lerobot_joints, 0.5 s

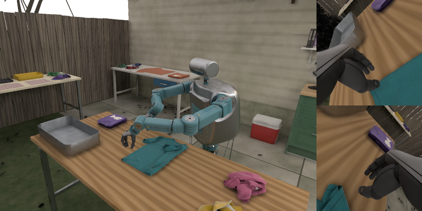R joints 89 7 -88 87 50 -115 128, 530 -55 886, 0 0 -100, 58 -81 0, 30, tips 15 24 124, 21 69 125, 4 69 125. L joints 88 28 -79 57 92 -54 -23, 675 158 882, -1 0 -100, -68 74 0, 26, tips 15 -27 124, 21 -67 126, 4 -68 125. Torso joints 246. Base. Camera 800 1304 1576, -25 -91 -34, -97 25 2
{"right_j1.pos": 89.0, "right_j2.pos": 6.8, "right_j3.pos": -87.7, "right_j4.pos": 87.2, "right_j5.pos": 50.3, "right_j6.pos": -115.4, "right_j7.pos": 128.0, "right_grip.pos": 31, "right_thumb_x.pos": 14.8, "right_thumb_y.pos": 24.4, "right_thumb_z.pos": 124.2, "right_index_x.pos": 21.4, "right_index_y.pos": 69.4, "right_index_z.pos": 125.4, "right_middle_x.pos": 3.7, "right_middle_y.pos": 69.4, "right_middle_z.pos": 125.4, "left_j1.pos": 88.2, "left_j2.pos": 27.6, "left_j3.pos": -78.9, "left_j4.pos": 57.3, "left_j5.pos": 92.0, "left_j6.pos": -54.1, "left_j7.pos": -23.2, "left_grip.pos": 27, "left_thumb_x.pos": 14.9, "left_thumb_y.pos": -26.6, "left_thumb_z.pos": 124.4, "left_index_x.pos": 21.2, "left_index_y.pos": -67.1, "left_index_z.pos": 125.6, "left_middle_x.pos": 4.1, "left_middle_y.pos": -67.6, "left_middle_z.pos": 125.3, "t1.pos": 245.6, "forward.pos": 0.0, "left.pos": 0.0, "turn_left.pos": 0.0}

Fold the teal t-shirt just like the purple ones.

{"right_j1.pos": 86.9, "right_j2.pos": -6.0, "right_j3.pos": -93.4, "right_j4.pos": 67.8, "right_j5.pos": 57.7, "right_j6.pos": -113.9, "right_j7.pos": 144.3, "right_grip.pos": 32, "right_thumb_x.pos": 15.0, "right_thumb_y.pos": 24.3, "right_thumb_z.pos": 124.3, "right_index_x.pos": 21.3, "right_index_y.pos": 68.9, "right_index_z.pos": 125.4, "right_middle_x.pos": 3.7, "right_middle_y.pos": 68.7, "right_middle_z.pos": 125.4, "left_j1.pos": 83.8, "left_j2.pos": 21.4, "left_j3.pos": -75.9, "left_j4.pos": 41.0, "left_j5.pos": 96.3, "left_j6.pos": -52.3, "left_j7.pos": -38.7, "left_grip.pos": 27, "left_thumb_x.pos": 15.0, "left_thumb_y.pos": -26.2, "left_thumb_z.pos": 124.3, "left_index_x.pos": 21.0, "left_index_y.pos": -67.3, "left_index_z.pos": 125.6, "left_middle_x.pos": 4.1, "left_middle_y.pos": -67.5, "left_middle_z.pos": 125.2, "t1.pos": 245.5, "forward.pos": 0.0, "left.pos": -0.1, "turn_left.pos": 0.0}
